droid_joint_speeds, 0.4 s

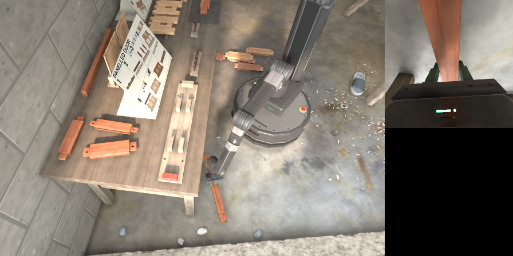R joints -3 100 40 27 31 -71, 710 32 61, 19 25 -95, -78 62 0, 45. Torso joints 46. Base. Camera 1325 394 1849, -41 -37 -83, -65 76 -2

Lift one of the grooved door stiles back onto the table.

[-0.01, -0.30, 0.37, -0.01, -0.08, 0.11, 0.68, 0.000, 0.000, 0.000, 0.000]
